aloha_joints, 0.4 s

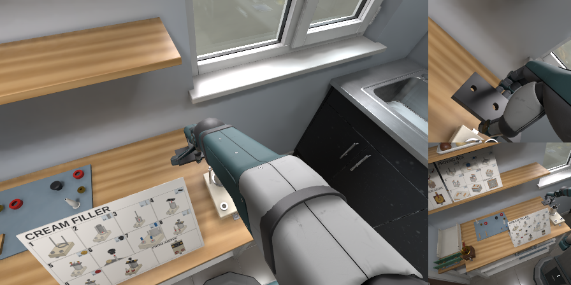R joints -93 24 100 19 0, 17 598 250, 0 0 -100, -4 100 0, 53, tips 16 11 124, 21 78 125, 4 79 125. Torso joints 706. Base. Head 72 54. Camera -36 242 787, 18 55 -81, 95 -32 0
[-1.619, 0.413, 1.748, 0.338, 0.004, 0.55, 0.016, 0.011, 0.124, 0.021, 0.078, 0.125, 0.004, 0.079, 0.125, 0.706, 0.000, 0.000, 0.000, 1.250, 0.948]

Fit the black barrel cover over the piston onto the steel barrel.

[-1.620, 0.413, 1.748, 0.338, 0.005, 0.40, 0.016, 0.028, 0.122, 0.021, 0.067, 0.124, 0.004, 0.072, 0.124, 0.706, 0.068, 0.000, -0.009, 1.248, 0.948]
